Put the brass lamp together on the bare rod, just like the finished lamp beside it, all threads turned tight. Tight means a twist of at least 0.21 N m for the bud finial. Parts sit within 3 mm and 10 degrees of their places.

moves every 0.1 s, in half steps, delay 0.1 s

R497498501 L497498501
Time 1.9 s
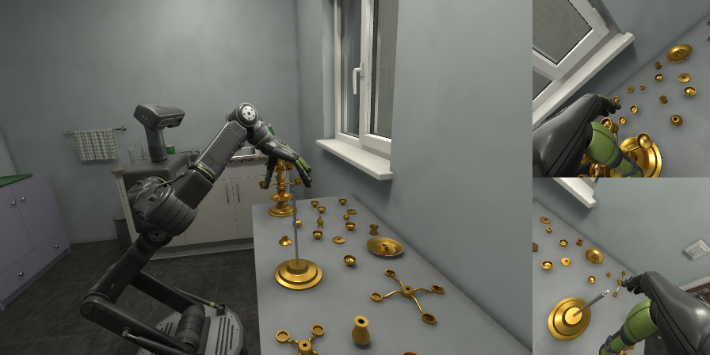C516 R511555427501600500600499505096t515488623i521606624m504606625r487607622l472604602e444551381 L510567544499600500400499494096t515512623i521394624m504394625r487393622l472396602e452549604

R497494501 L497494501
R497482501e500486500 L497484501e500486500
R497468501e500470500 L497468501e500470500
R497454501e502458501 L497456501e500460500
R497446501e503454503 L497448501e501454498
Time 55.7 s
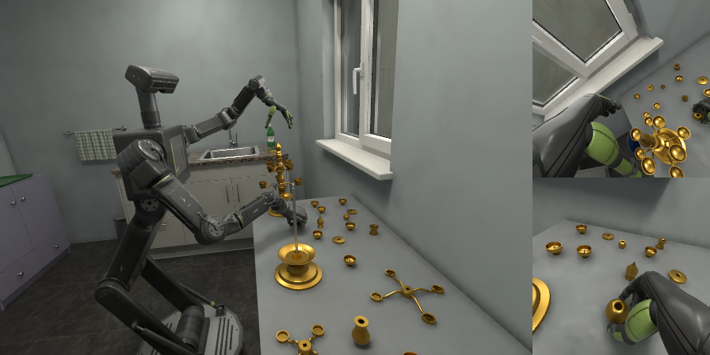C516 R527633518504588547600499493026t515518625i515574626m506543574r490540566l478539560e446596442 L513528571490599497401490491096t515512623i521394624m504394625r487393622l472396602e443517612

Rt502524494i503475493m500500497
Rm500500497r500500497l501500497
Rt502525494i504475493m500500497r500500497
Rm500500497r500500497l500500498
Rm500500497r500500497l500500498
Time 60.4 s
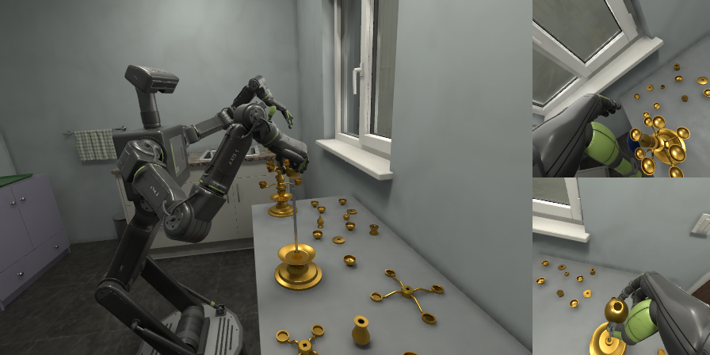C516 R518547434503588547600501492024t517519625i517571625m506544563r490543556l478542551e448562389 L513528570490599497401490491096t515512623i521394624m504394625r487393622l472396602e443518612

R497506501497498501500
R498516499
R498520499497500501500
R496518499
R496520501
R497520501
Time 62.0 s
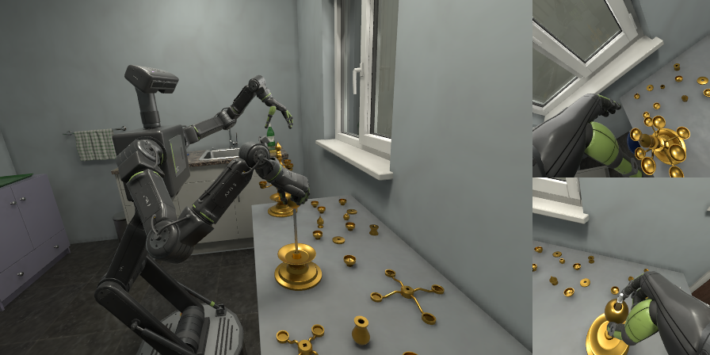C516 R518573434502589545600501493024t516519624i517571625m506544563r490543556l478542551e436575388 L513528571490599497401490491096t515512623i521394624m504394625r487393622l472396602e443518612

R498574499
R497574501
R499572502
R498570499
R498560499
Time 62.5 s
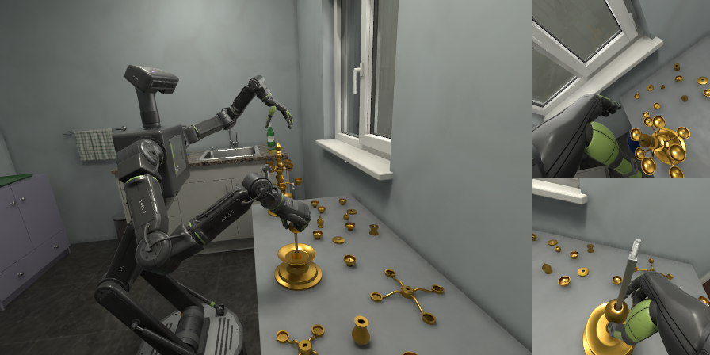C516 R518594434502589545600502493023t516519624i517570625m506544563r490543556l478542551e427583389 L513528570490599497401490491096t515512623i521394624m504394625r487393622l472396602e443518612

R497554501
R500542500
R498532499
R498522499
R498516499
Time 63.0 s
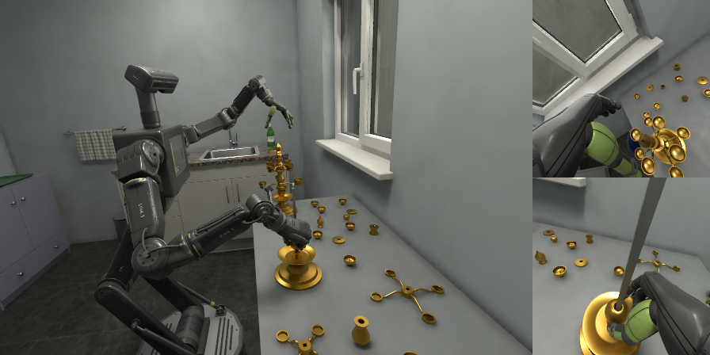C516 R518609434502589545600502493023t516519624i517570625m506544563r490543556l478542551e423587391 L513528571490599497401490491096t515512623i521394624m504394625r487393622l472396602e443518612

R498506499t503526493i501478493
hold
hold
R500502500t501513498i502489498
Rt499500500i502500500
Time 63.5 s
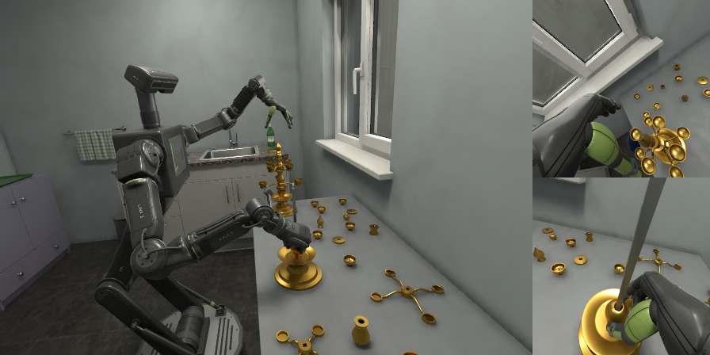C516 R518611434502590545600501493023t518519624i514570625m506544563r490543556l478542551e422588392 L513528571490599497401490491096t515512623i521394624m504394625r487393622l472396602e443518612

Rt498498500i501502500
R497500501t499497500i501504500
Rt499491499i500511500m500499503r500499502l500499501
Rt499486499i500516500m500500506r500500504l501497503
Rt499491500i499512500m500499507r500499504l500499504
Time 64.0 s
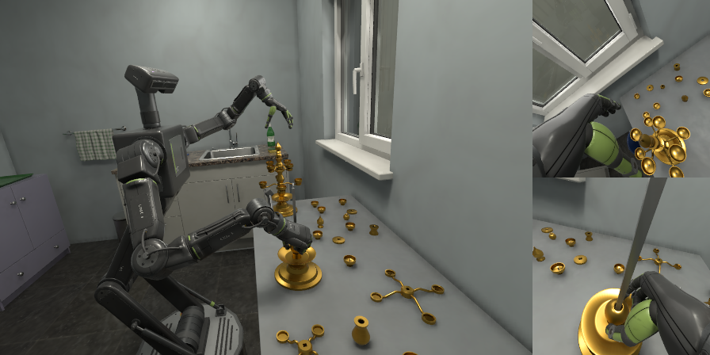C516 R518611434502590544600501493031t517514624i516576625m506544564r490543556l478542551e422588392 L513529570490599497401490491096t515512623i521394624m504394625r487393622l472396602e443518612

Ri499506500m500500506l500499503
Rt499500500m500500505r500497504l501499505
Rr500498504
R497494495r500499505l501500504
R498486487500502500500r500500502l500500501
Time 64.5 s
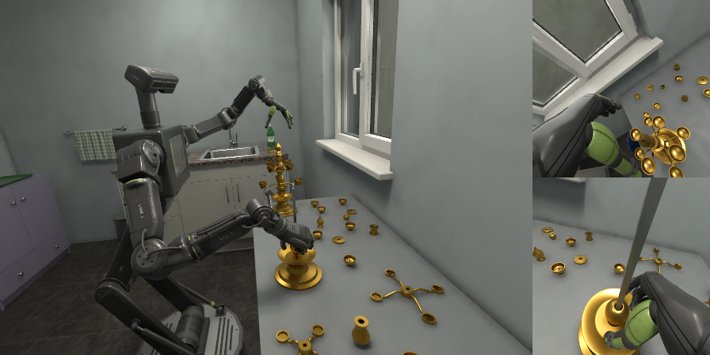C516 R518611434502590545600502493046t515505624i515588625m506544574r490540564l479539558e422588392 L513528571490599497401490491096t515512623i521394624m504394625r487393622l472396602e443518612

R499474479r500500501l500500501
R499460470500504500500
R502446463r500500501
R505432458500502500500
R510420455
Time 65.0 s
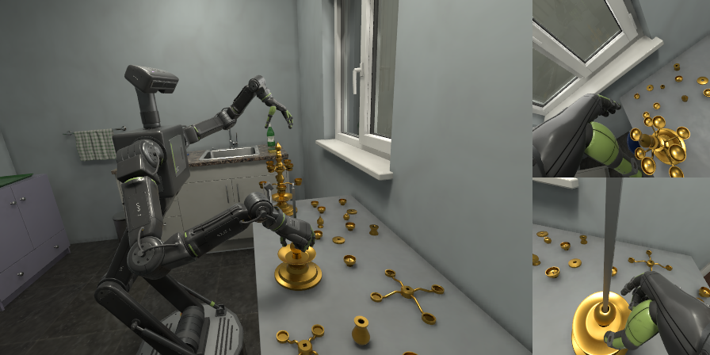C516 R518603428503590544600502490046t515505624i515588625m506544574r490540566l479539560e422584388 L513528570490599497401490491096t515512623i521394624m504394625r487393622l472396602e443518612

R512412456
R516408459
R517406461500498500500
R518404464
R519404466500498500500
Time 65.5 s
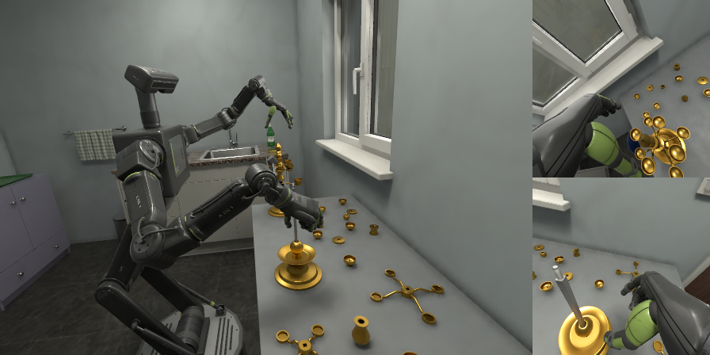C516 R522580416503589545600502490046t515505624i515588625m506544574r490540566l479539560e430573383 L513528570490599497401490491096t515512623i521394624m504394625r487393622l472396602e443518612

R521404469
R521402469498496499500
R522402471
R523402476501496498500
R525402476
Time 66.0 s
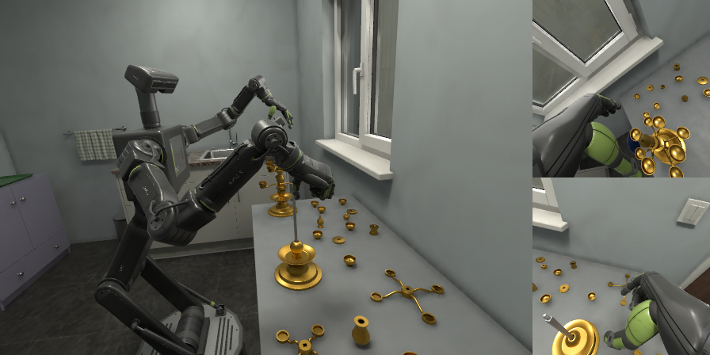C516 R528555407501590544600502493046t515505624i515588625m506544574r490540566l479539560e444558384 L513528570490599497401490491096t515512623i521394624m504394625r487393622l472396602e443518612

R524404478498498499500
R521410482498498499500
R520420485
R516436489
R511450491
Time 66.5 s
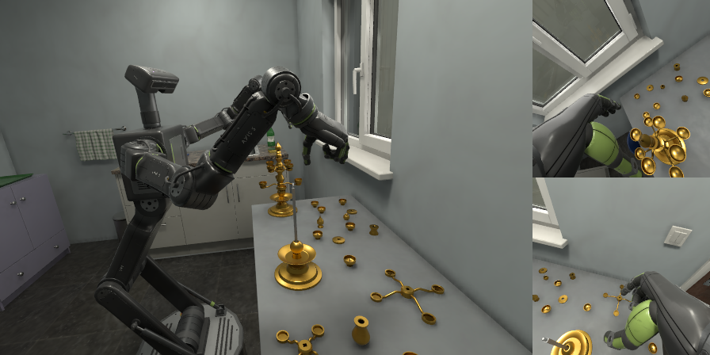C516 R535531401500589545600502496046t515505624i515588625m506544574r490540566l479539560e456540390 L513528570490599497401490491096t515512623i521394624m504394625r487393622l472396602e443518612

R506466496500498500500
hold
hold
hold
hold
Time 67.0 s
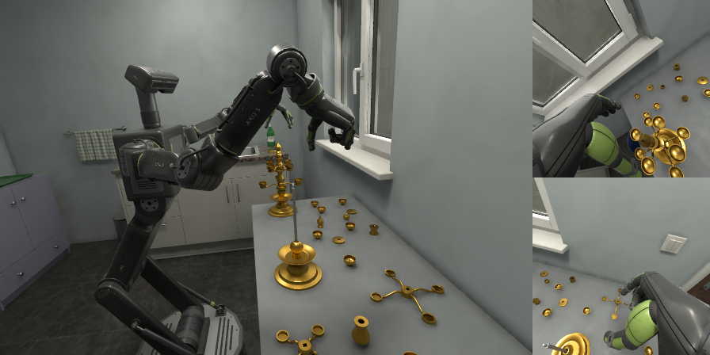C516 R537524400500589545600502497046t515505624i515588625m506544574r490540566l479539560e459532392 L513528570490599497401490491096t515512623i521394624m504394625r487393622l472396602e443518612

hold
B501500505
B502500515
B503501526
B504501536
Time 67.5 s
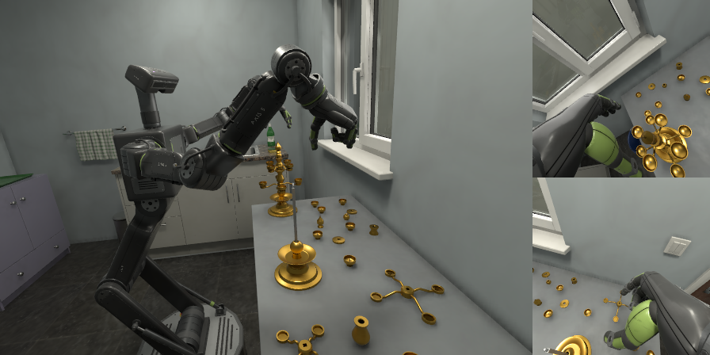C516 R540524404499589545600502499046t515505624i515588625m506544574r490540566l479539560e461532394 L511528574490599497401490488096t515512623i521394624m504394625r487393622l472396602e442518613

B505501545
B507501554
B508502561
B508502568
B508502573
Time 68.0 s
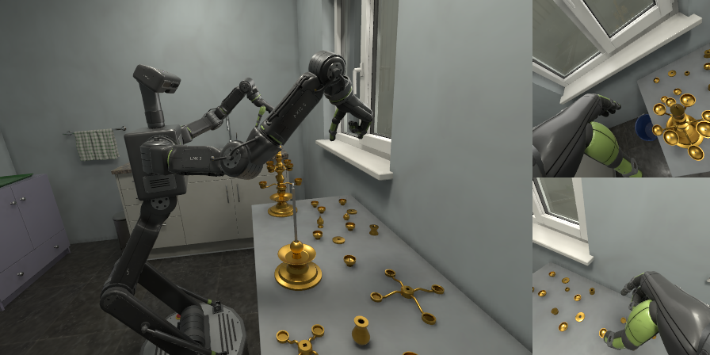C516 R561524442489589544598502521046t515505624i515588625m506544574r490540566l479539560e487532416 L495528601491599494406490466096t515512623i521394624m504394625r487393622l472396602e417518624

B509503577
B510503579
B510502580
B509502579
B509503578
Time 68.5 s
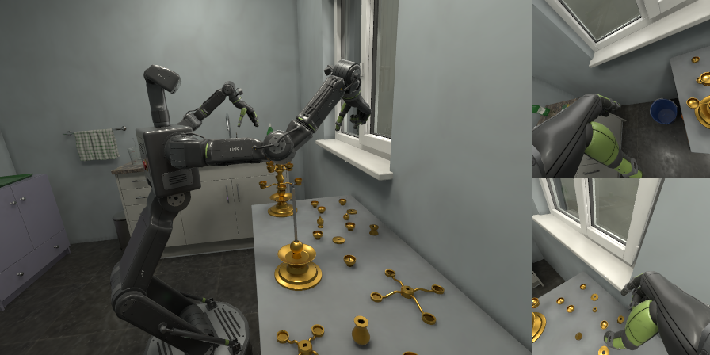C516 R574524493478589539588502547046t515505624i515588625m506544574r490540566l479539560e508532443 L468528629493599492419490443096t515512623i521394624m504394625r487393622l472396602e391518630

B509503575
R496496501501500498500 B509502570
B508501564
B507501557
R497498495 B506502548
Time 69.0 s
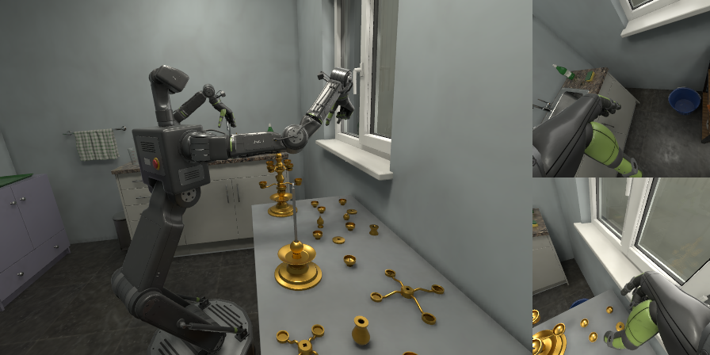C516 R573524544469590532573502568046t515505624i515588625m506544574r490540566l479539560e522532480 L435529648495599491437490423096t515512623i521394624m504394625r487393622l472396602e359518628

B504501539
B503501530
B502500520
B501500509
hold
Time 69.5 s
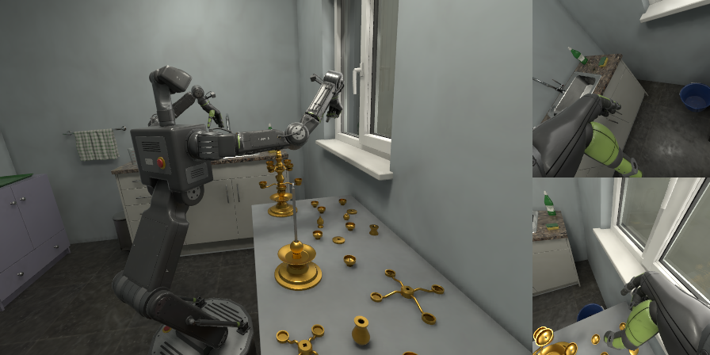C516 R568524566465590528565501576046t515505624i515588625m506544574r490540566l479539560e526532500 L419528653497599490446490416096t515512623i521394624m504394625r487393622l472396602e344518624

hold
hold
hold
hold
R499508497500506500500
R502522492500510500500
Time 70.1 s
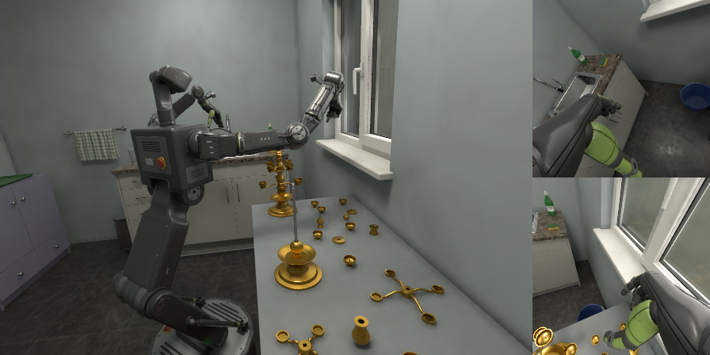C516 R568524566465589528565501576046t515505624i515588625m506544574r490540566l479539560e526532500 L419528653496599490446490416096t515512623i521394624m504394625r487393622l472396602e344518624

R508542488500514500500
R511560485500514500500
R516580484500516500500
R516590482501516498500
R517596480501518498500
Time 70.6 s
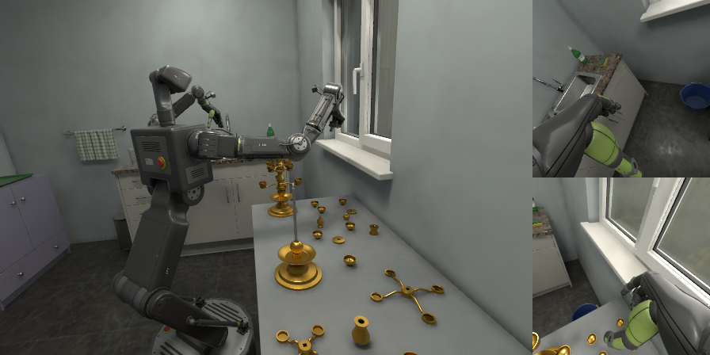C516 R571538564469589532574501568046t515505624i515588625m506544574r490540566l479539560e526544493 L419528653496599490446490416096t515512623i521394624m504394625r487393622l472396602e344518624

R515596480500518500500
R515598480500518500500
R513598479500518500500
R511598480500520500500
R511598480501522498500
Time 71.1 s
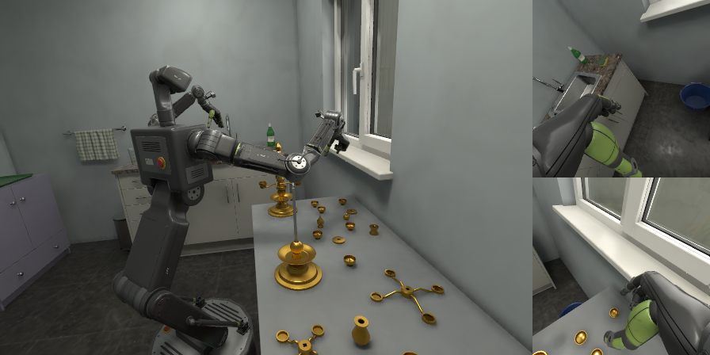C516 R577565559475590537584501554046t515505624i515588625m506544574r490540566l479539560e522560480 L419528653496599490446490416096t515512623i521394624m504394625r487393622l472396602e344518624

R513596479501522498500
R516596476498522499500
R523594474498522499500
R528592473500520500500
R533590475501518498500
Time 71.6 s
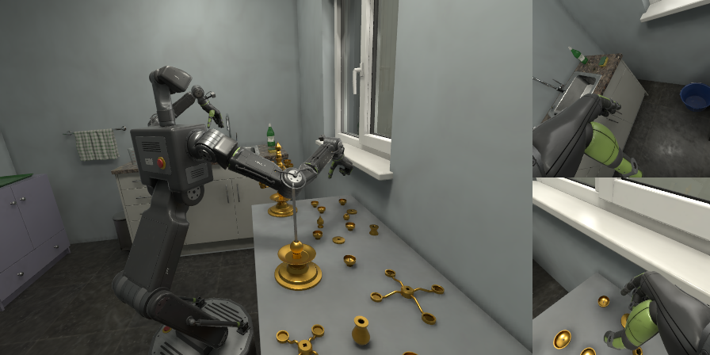C516 R583594552484590541594501535046t515505624i515588625m506544574r490540566l479539560e515572471 L419528653496599490446490416096t515512623i521394624m504394625r487393622l472396602e344518624

R536588474499518497500
R538586474498518499500
R538582474500516500500
R534572480501514498500
R528560486499514497500
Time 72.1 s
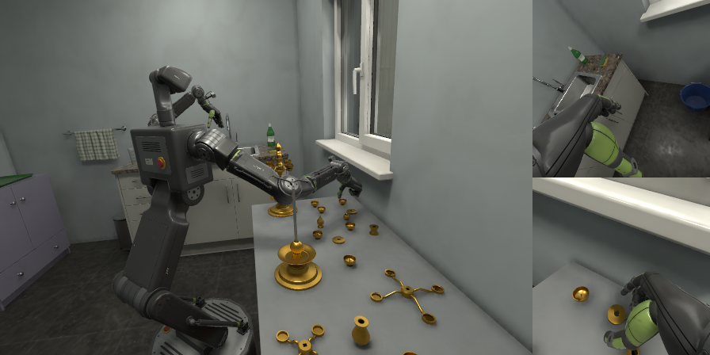C516 R593616546490590543598501521046t515505624i515588625m506544574r490540566l479539560e513577474 L419528653496599490446490416096t515512623i521394624m504394625r487393622l472396602e344518624

R517546493499514497500
R509532499501512498500
R504516499
hold
hold
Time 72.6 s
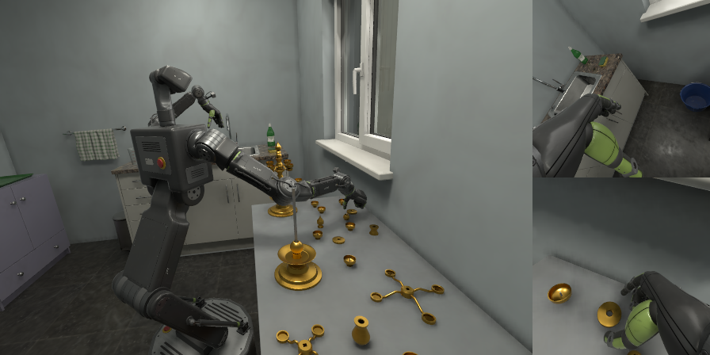C516 R598628545495590544599500511046t515505624i515588625m506544574r490540566l479539560e511580479 L419528653496599490446490416096t515512623i521394624m504394625r487393622l472396602e344518624

hold
R496508507t500506500i500495500
R495520515499500497500
R495526515t500506500i500495500
R496524511t500505500i500495500
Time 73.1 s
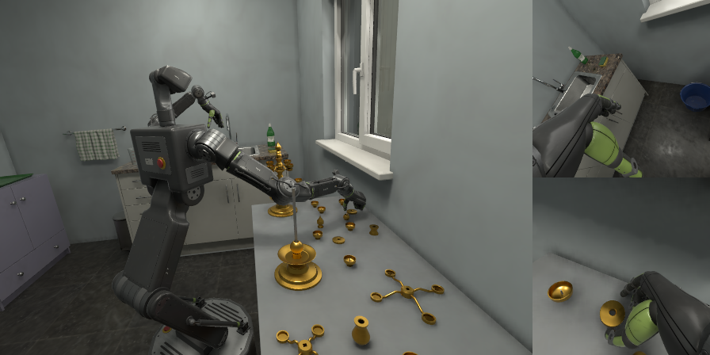C516 R598632547496590543599499511039t515510624i515584625m506544574r490540566l479539560e511581481 L419528653496599490446490416096t515512623i521394624m504394625r487393622l472396602e344518624

R498518506501500498500i500495500
R497510501t500504500i500495500
Rt500503500i500495500
Rt500504500i500495500
Rt500504500i500500499
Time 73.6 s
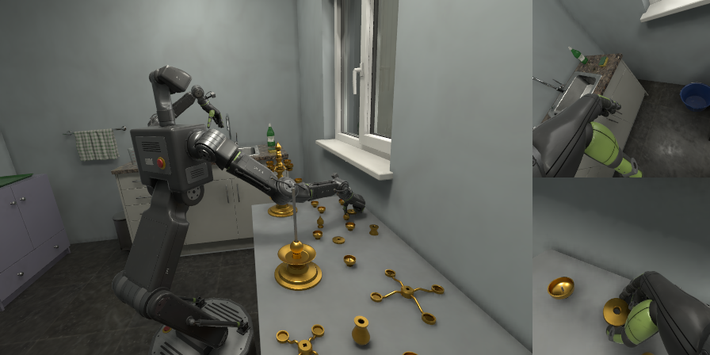C516 R598635548497590544599498511031t515514624i515577626m506544574r490540566l479539560e511581484 L419528653497599490446490416096t515512623i521394624m504394625r487393622l472396602e344518624

Rt500503500i500497500
Rt500508499i501492499m500500498r500500498l500501498
Rt500513498i501486498m500500497r500500497l501500497
Rt500515498i501486497m500500497r500500497l501500497
R498500499t500516498i501485497m500500497r500500497l501500497
Rm500500497r500500497
Ri502486498m500500497r500500497l500500498
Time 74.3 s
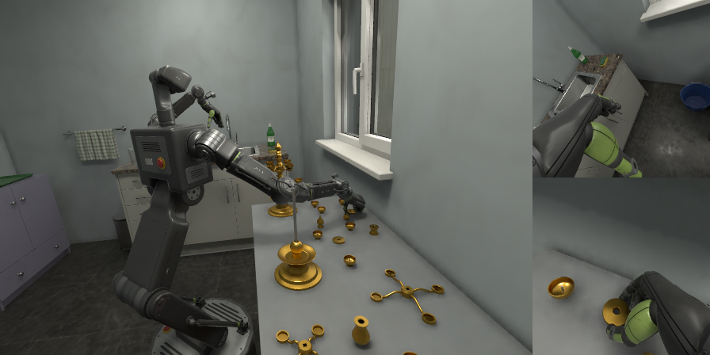C516 R598635548496590543599499511028t516516624i514574625m506544569r490540562l479539555e511581485 L419528653496599490446490416096t515512623i521394624m504394625r487393622l472396602e344518624

Rm500500497r500500497l500500498
hold
Rm500500497r500501497l500501498
R498498499
R498494499
R498490499m500501498r499501499l500501499
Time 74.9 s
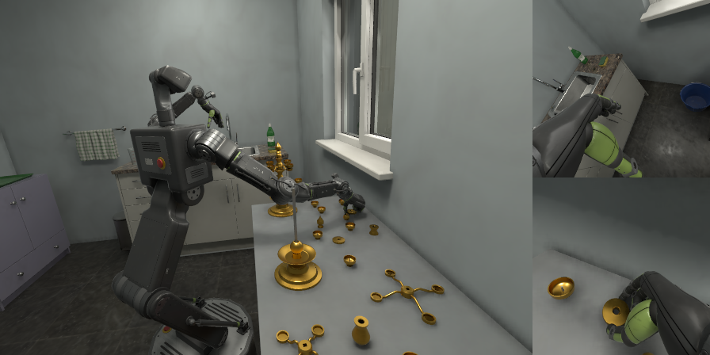C516 R598635548496590543599499511028t515516624i515574625m506544565r491540557l479540552e511581485 L419528653496599490446490416096t515512623i521394624m504394625r487393622l472396602e344518624

R498484499
R498480499
R496482499i501490498r500502499l500501500
R495472503500496500500t500502500i500499500m500500501r500501500
R492460506500492500500t500501500i500498500m500500502r500501501l500500501
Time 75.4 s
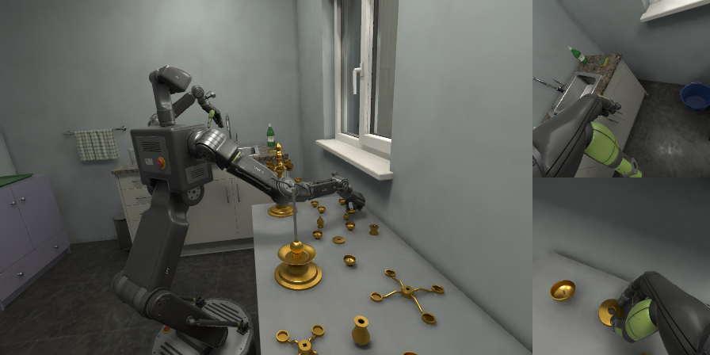C516 R598631548496590543599499511007t516530622i516560623m506545563r490542556l478542551e511581483 L419528653496599490446490416096t515512623i521394624m504394625r487393622l472396602e344518624

R487458506500492500500t500498502i499503502m500499512r500498510l501497508
R490474505t500500502m500499511
R495490503500498500500t499501501i499500501
Rt500505500i500497500
R498498499t500505500i500496500
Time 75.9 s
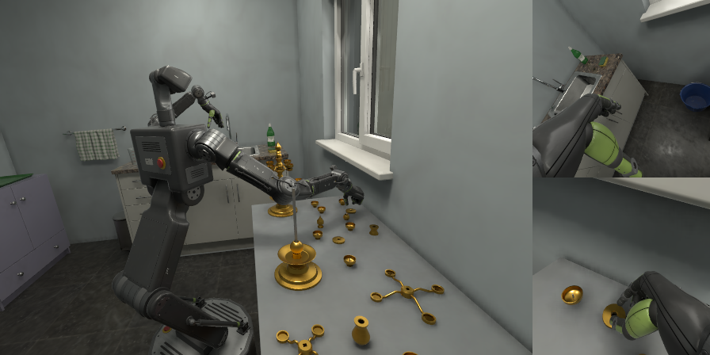C516 R596625549495590543599499516008t515530624i515563625m506544574r490540566l479539559e512580481 L419528653496599490446490416096t515512623i521394624m504394625r487393622l472396602e344518624

Rt500504500i500497500
Rt500504500i501497500
Rt500504500i501496500
Rt500504500
Rt500504500i500496500
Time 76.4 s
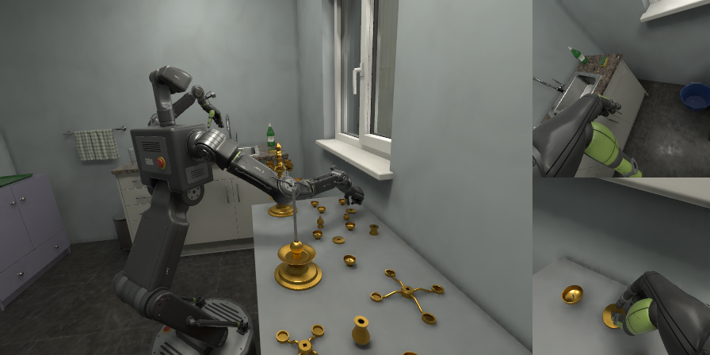C516 R596625549494590543599499516000t515537624i516557625m506544574r490540566l479539559e512580481 L419528653496599490446490416096t515512623i521394624m504394625r487393622l472396602e344518624

R498496499t500504500i500496500
R498492499t500494500i499504500
R498478499t500479500i499520500
R501468498500502500500t500469500i499531500
R502494494500506500500t499473500i499527500
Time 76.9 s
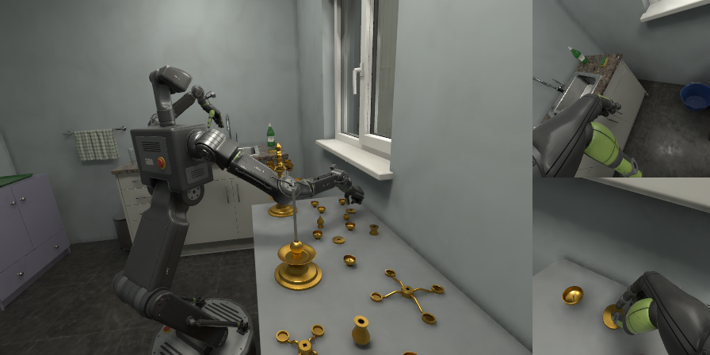C516 R596624550494590543599499516005t515532625i516561625m506544574r490540566l479539559e512579481 L419528653496599490446490416096t515512623i521394624m504394625r487393622l472396602e344518624

R501526490499510502500
R500536487499510502500
R502522488502508501500
hold
R499500497500502500500
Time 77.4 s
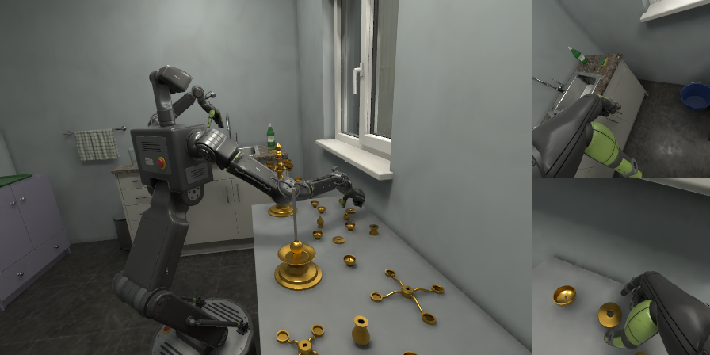C516 R598628547496590544600500509045t514505625i515588626m506544574r490540566l479539559e511581481 L419528653496599490446490416096t515512623i521394624m504394625r487393622l472396602e344518624

hold
hold
hold
hold
R496508507501500498500t500504500i500496500
R495520515
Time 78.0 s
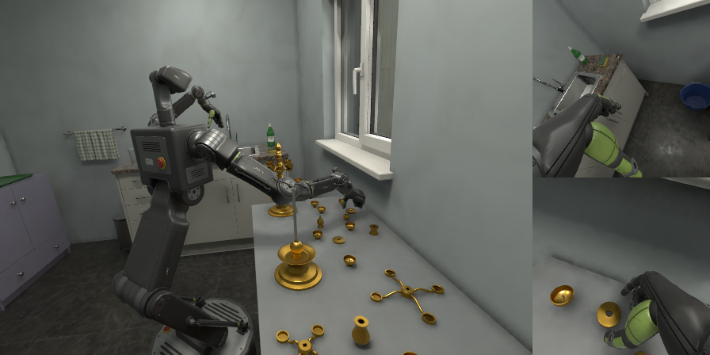C516 R598628547497590544600500508046t514505625i515588625m506544574r490540566l479539559e511581481 L419528653496599490446490416096t515512623i521394624m504394625r487393622l472396602e344518624

R497526516i500496500
R498524512501498498500t500503500i500495500
R496518505t500503500i500495500
R497510501501500498500t500503500i500495500
Rt500503500i500495500
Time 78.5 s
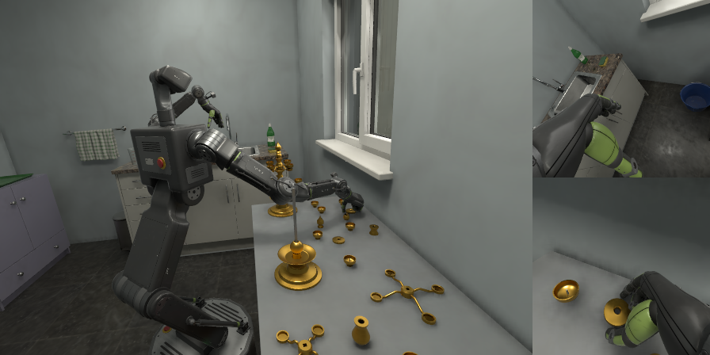C516 R597635550497590544600499509037t514510625i515580626m506544574r490540566l479539559e510582486 L419528653496599490446490416096t515512623i521394624m504394625r487393622l472396602e344518624

Rt500504500i500495500
Rt500504500i500495500
Rt500505500i500499500
Rt500505500i500501500
Rt500505500
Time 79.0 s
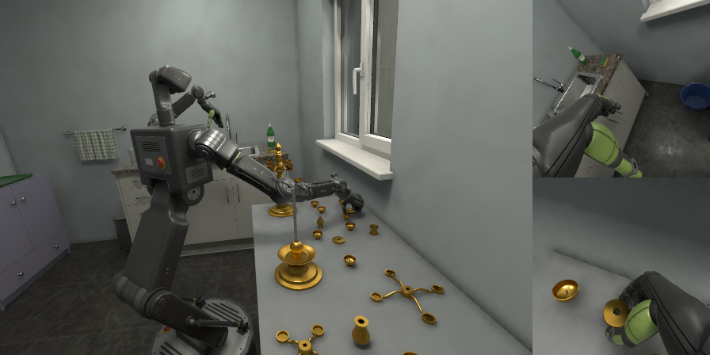C516 R598635550497590544600499509032t515512625i515574626m506544574r490540566l479539559e510582486 L419528653496599490446490416096t515512623i521394624m504394625r487393622l472396602e344518624

Rt499505500
Rt499505500
Rt499505500
Rt499506500
Rt499504499i500496499
Rt500509498i501490498m500500498r500500498l500501499
Rt500514497i502486497m500500497r500500497l501500497
R499496497t500516498i502486498m500500497r500500497l501500497
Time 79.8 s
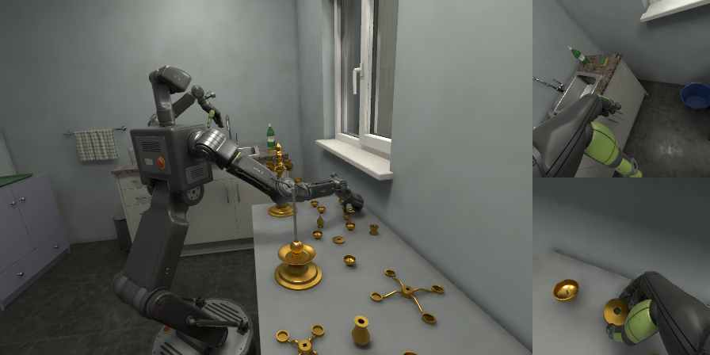C516 R597635550497590544600499509028t516516624i515574625m506544574r490540566l479539559e510582486 L419528653496599490446490416096t515512623i521394624m504394625r487393622l472396602e344518624

R499492497t500516498m500500497r500500497l501500497
R498488499m500500497r500500497
R498484499i501486497m500500497r500500497l500500498
R498480499t502514498i501485497m500500497r500500497l500500498
R498476499
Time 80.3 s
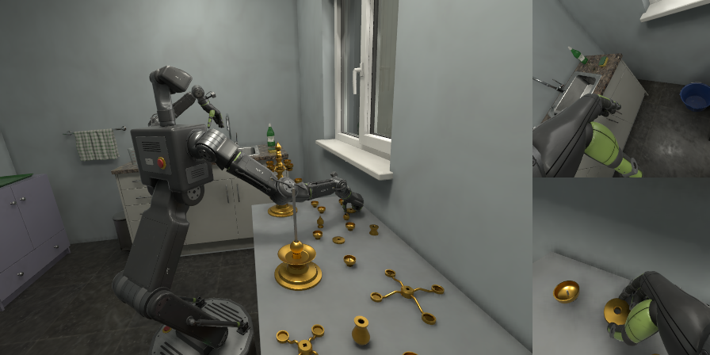C516 R598634551497590544600499509026t515518624i515574625m506544569r490540561l479539555e510582485 L419528653496599490446490416096t515512623i521394624m504394625r487393622l472396602e344518624

R495468503500496500500m500500497r500501497l500501498
R490460505500492500500
R483448513500486500500m500500497
R474438523500482500500m500501498r500501499l500501499
R464426532500480500500
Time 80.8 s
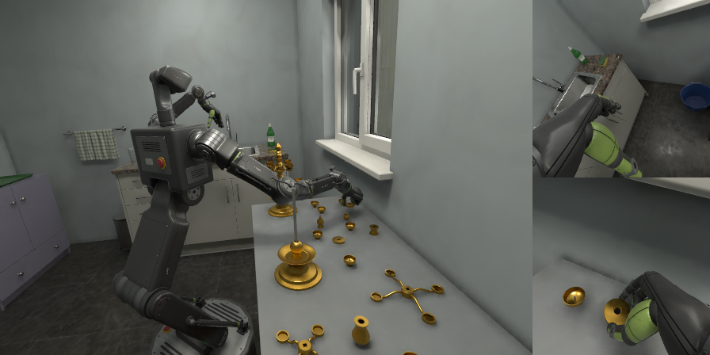C516 R596626552495590544599499514026t515518624i515574625m506544564r490541557l479540552e511581483 L419528653496599490446490416096t515512623i521394624m504394625r487393622l472396602e344518624

R455420540500478500500
R452414543500476500500m500500499r499501499l500501499
R452412545499476502500
R452412545501476503500
R452414543502476501500
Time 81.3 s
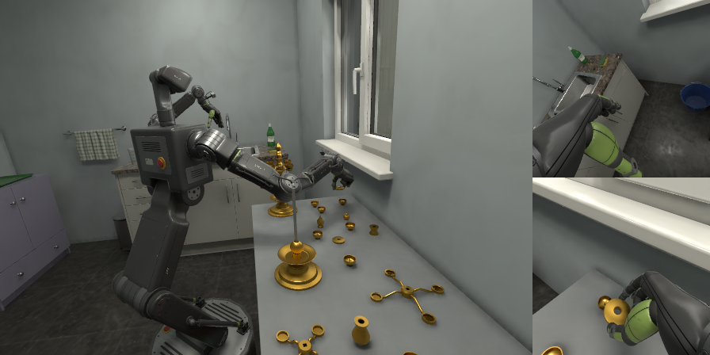C516 R585605563486590541594499534027t515518624i515574625m506545563r490542556l478542551e514577482 L419528653496599490446490416096t515512623i521394624m504394625r487393622l472396602e344518624

R451412541500476500500
R451410541500476500500
R453408540500476500500
R453410540499476502500
R454406538501476503500
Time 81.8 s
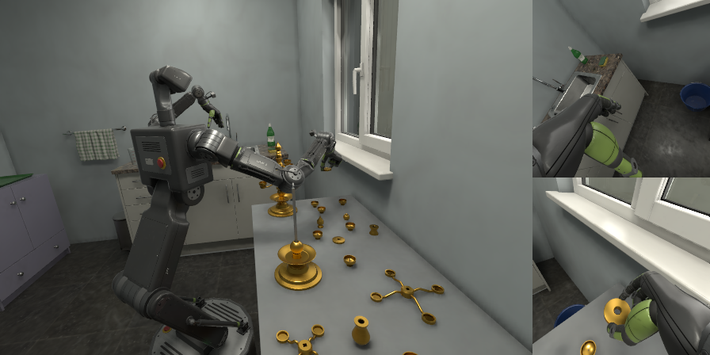C516 R572582574478590537584499554027t515518624i515574625m506545562r490542556l478542551e518570488 L419528653496599490446490416096t515512623i521394624m504394625r487393622l472396602e344518624

R457406534502476501500
R458404531500476500500
R458404531500476500500
R461402529500478500500
R462400526500478500500
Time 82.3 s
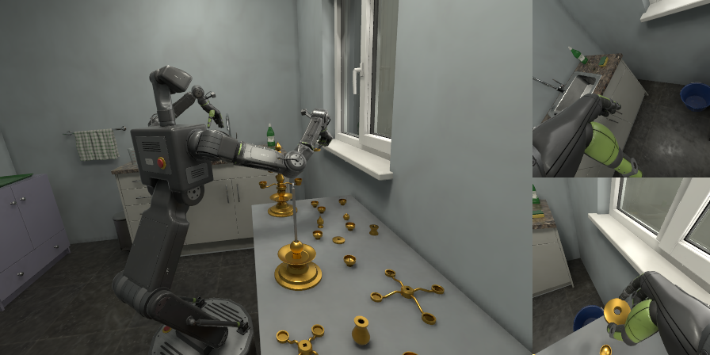C516 R559555584469590530569499573027t515518624i515574625m506545562r490542556l478542551e522555503 L419528653496599490446490416096t515512623i521394624m504394625r487393622l472396602e344518624

R466400520502478501500
R469402517502478501500
R472410514500482500500
R478422510500484500500
R483438507500488500500
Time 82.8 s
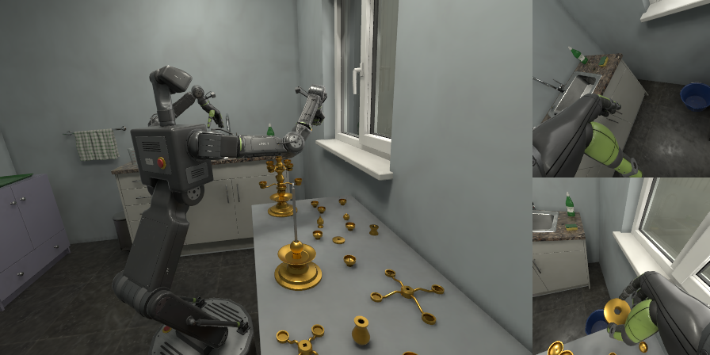C516 R551530589463590524554499584027t515518624i515574625m506545562r490542556l478542551e521537514 L419528653496599490446490416096t515512623i521394624m504394625r487393622l472396602e344518624

R487452502500492500500
R492472499500496500500
hold
hold
hold
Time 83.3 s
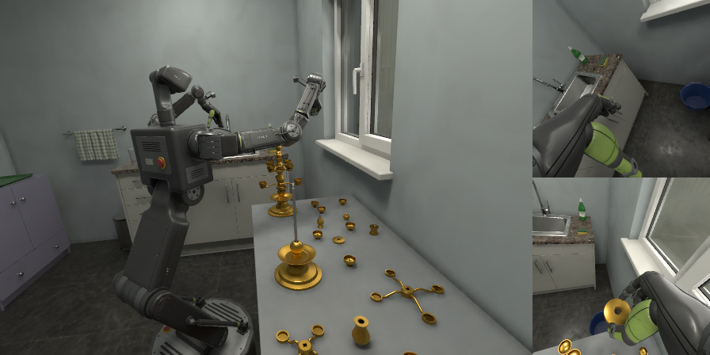C516 R549522590462590522549500587027t515518624i515574625m506545562r490542556l478542551e520531517 L419528653496599490446490416096t515512623i521394624m504394625r487393622l472396602e344518624

hold
B498498499
B492492496
B483484492
B473475489
B465468485
